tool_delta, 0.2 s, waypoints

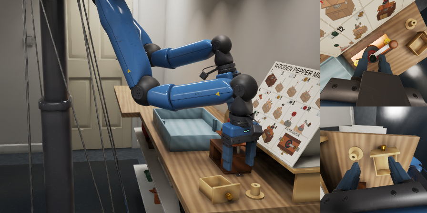R 236 384 930, 3 100 6, -91 5 -40, 66. L 273 279 1205, 25 95 -18, -57 -1 -82, 28. Base. Camera 505, 1 23 97, 100 -2 0

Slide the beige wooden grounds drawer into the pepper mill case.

R516523523496496500500 L500500500500500500500 B500500500
